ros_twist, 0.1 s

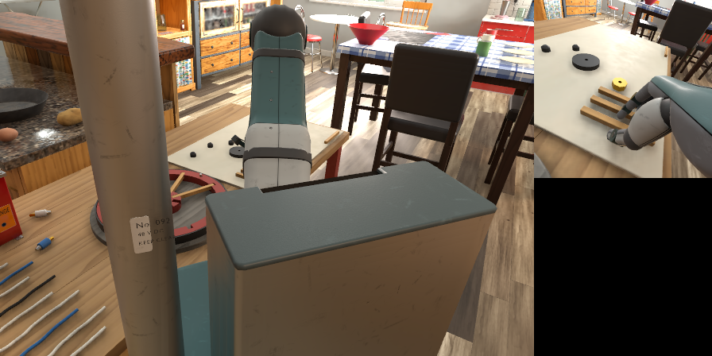R 656 -190 32, 35 28 -89, 62 -78 0, 11, tips 15 28 124, 15 66 126, 6 43 74. Base. Camera -325 177 617, 80 -34 -49, -36 -93 5

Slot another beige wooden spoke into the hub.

twist: {linear: {x: 0.001, y: -0.005, z: -0.018}, angular: {x: 0.00, y: 0.00, z: 0.00}}
gripper: {position: 0.003}
thumb: {thumb_x: 0.000, thumb_y: 0.026, thumb_z: 0.000}
index: {index_x: 0.000, index_y: -0.034, index_z: 0.000}
middle: {middle_x: 0.000, middle_y: 0.000, middle_z: 0.000}
cmd_vel: {linear: {x: 0.000, y: 0.000}, angular: {z: 0.00}}
